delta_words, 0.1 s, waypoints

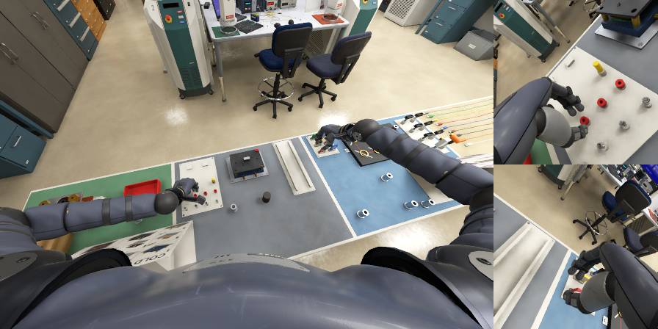R 334 582 459, 0 100 0, -25 0 97, 25, tips 15 27 125, 24 67 126, 6 66 125, -10 40 66, -22 39 60. L -235 693 270, 0 100 0, -1 0 -100, 20, tips 15 -29 125, 24 -64 125, 7 -65 125, -10 -40 66, -21 -39 59. Base. Head 0 59. Camera 734, 0 85 52, 100 0 0

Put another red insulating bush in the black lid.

R right 0 open 1t500500500m500500500r500500500l500500500 L down 15 near 1 open 1t499500499i500500500m500500500r500500500l500500500 B500500500 E499498
